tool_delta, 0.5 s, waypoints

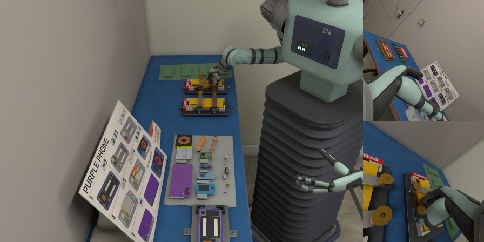R 121 815 1405, 0 100 0, -66 0 75, 17, tips 10 25 104, 20 54 105, 4 56 105. L 291 580 587, -69 -6 72, 71 -29 65, 81, tips 13 10 103, 18 -89 104, 3 -89 105. Base. Camera 1688, -3 59 81, 100 5 0

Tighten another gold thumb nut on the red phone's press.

R499500501500500519483t513525489i497488495m500485494 L500500500500500500500 B500500500
